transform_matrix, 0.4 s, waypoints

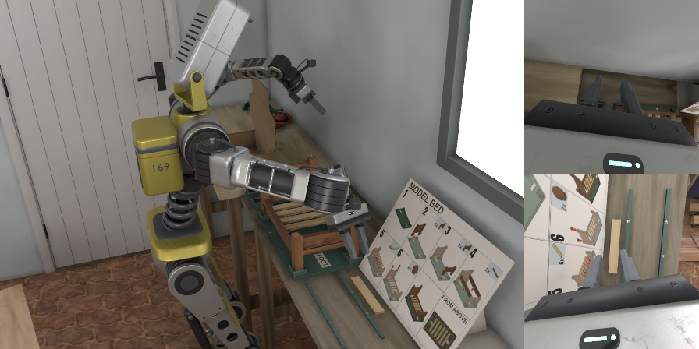R 398 -304 100, 13 -49 -86, -96 -26 0, 31. L 501 229 315, 64 -6 -77, -9 -100 0, 33. Base. Camera -134 -1393 933, 22 87 -44, 96 -28 -6
right matrix: 0.227 -0.965 0.131 0.398 -0.832 -0.262 -0.489 -0.304 0.506 0.002 -0.862 0.100; gripper: 0.031
left matrix: 0.764 -0.088 0.639 0.501 -0.068 -0.996 -0.055 0.229 0.641 -0.001 -0.767 0.315; gripper: 0.033
base: 0.000 0.000 0.000

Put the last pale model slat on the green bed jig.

right matrix: 0.000 -1.000 0.000 0.404 -0.848 0.000 -0.530 -0.358 0.530 0.000 -0.848 0.028
left matrix: 0.763 -0.088 0.640 0.501 -0.068 -0.996 -0.055 0.229 0.642 -0.002 -0.767 0.316
